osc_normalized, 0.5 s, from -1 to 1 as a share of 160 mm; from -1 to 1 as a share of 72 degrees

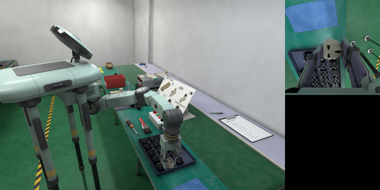R 286 -617 158, 1 0 -100, -90 43 -1, 40. Base. Camera -216 -994 781, 60 68 -41, 75 -66 0

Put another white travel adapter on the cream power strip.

[0.000, 0.000, 0.041, 0.000, 0.000, 0.000, 0.48, 0.000, 0.000, 0.000]
